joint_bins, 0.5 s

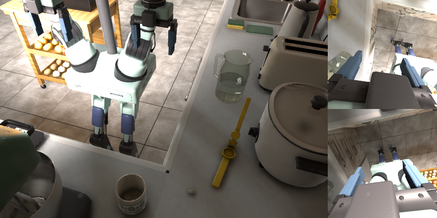R joints -57 23 -11 64 -14 105 44, 297 37 1247, 1 0 -100, 0 -100 0, 94. L joints 10 -10 5 79 -19 103 -11, 258 345 1241, 1 0 -100, 0 -100 0, 94. Torso joints 335. Camera 862 561 1610, -69 -21 -70, -30 95 2

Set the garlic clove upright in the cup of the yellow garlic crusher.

130 129 130 126 127 129 128 255 128 130 127 126 128 128 128 255 127
